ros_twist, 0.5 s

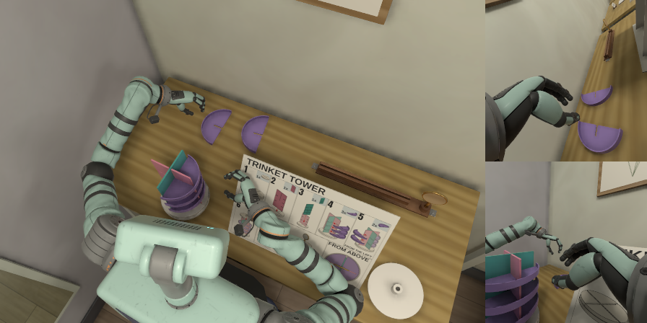R 359 86 235, 3 85 -53, 83 28 49, 30, tips 13 18 104, 20 61 105, 5 61 106. L 557 321 202, 17 -22 -96, -68 67 -28, 25, tips 13 -21 105, 20 -58 106, 5 -58 105. Base. Camera 30 -207 1222, 37 26 -89, 47 -88 -6

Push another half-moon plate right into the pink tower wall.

right_twist: {linear: {x: -0.038, y: 0.103, z: 0.003}, angular: {x: -0.09, y: 0.51, z: -0.51}}
right_gripper: {position: 0.030}
right_thumb: {thumb_x: 0.000, thumb_y: 0.000, thumb_z: 0.000}
right_index: {index_x: 0.000, index_y: 0.000, index_z: 0.000}
right_middle: {middle_x: 0.000, middle_y: 0.000, middle_z: 0.000}
left_twist: {linear: {x: 0.069, y: 0.056, z: -0.175}, angular: {x: 0.32, y: -0.30, z: -0.54}}
left_gripper: {position: 0.025}
left_thumb: {thumb_x: 0.000, thumb_y: 0.000, thumb_z: 0.000}
left_index: {index_x: 0.000, index_y: 0.000, index_z: 0.000}
left_middle: {middle_x: 0.000, middle_y: 0.000, middle_z: 0.000}
cmd_vel: {linear: {x: 0.000, y: 0.000}, angular: {z: 0.000}}
